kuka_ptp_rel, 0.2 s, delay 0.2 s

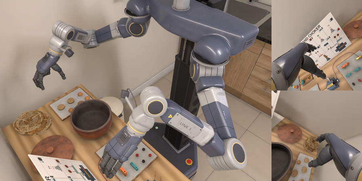R joints 47 67 -55 101 47 -96 31, 538 -241 1062, 0 0 -100, 100 1 0, 88, tips 15 -6 124, 24 96 126, 6 100 125, -10 40 67, -22 39 60. L joints 55 70 -56 110 54 -99 35, 492 251 1075, 0 0 -100, -100 0 0, 96, tips 15 12 123, 21 -106 124, 4 -106 125, -13 -107 122, -28 -104 102. Torso joints 593. Base. Camera 635 554 1713, -40 -58 -71, -81 58 -1

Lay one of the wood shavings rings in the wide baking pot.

R: PTP_REL {A1 0.49, A2 -2.76, A3 -2.19, A4 -6.81, A5 -0.69, A6 8.19, A7 -6.07}
R: GRIP(64.9)
R: SET_thumb({thumb_x -0.1, thumb_y 0.3, thumb_z 0.2})
R: SET_middle({middle_x 0.0, middle_y -0.3, middle_z 0.0})
L: PTP_REL {A1 0.05, A2 -0.01, A3 0.02, A4 0.08, A5 0.02, A6 -0.02, A7 0.00}
